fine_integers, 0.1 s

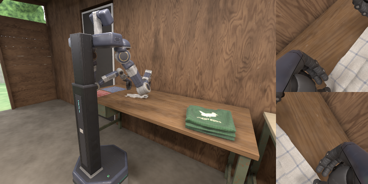R 543 -114 882, 1 1 -100, 79 61 2, 12, tips 15 34 124, 21 60 125, 4 60 125, -13 61 121, -28 63 109. L 473 74 881, 2 -1 -100, -100 4 -2, 12, tips 15 -34 124, 21 -60 126, 4 -60 125, -13 -61 122, -28 -63 109. Base. Camera -634 -905 1243, 77 58 -26, 61 -79 2
54274,-11391,88171,13853,28129,264,1180,1506,3350,12450,2100,6024,12481,397,6036,12517,-1273,6116,12140,-2787,6294,10937,47274,7362,88143,-21704,22554,-281,1159,1475,-3364,12444,2085,-5997,12566,413,-6049,12518,-1253,-6109,12152,-2780,-6298,10933,0,0,0

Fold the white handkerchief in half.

53880,-11439,87998,12683,28696,266,1416,1506,3200,12450,2100,6174,12581,397,6186,12517,-1273,6266,12140,-2787,6443,10937,46973,7188,87935,-20760,23444,-273,1394,1475,-3214,12444,2085,-6147,12566,413,-6199,12518,-1253,-6259,12152,-2780,-6448,10933,-9,-1,0
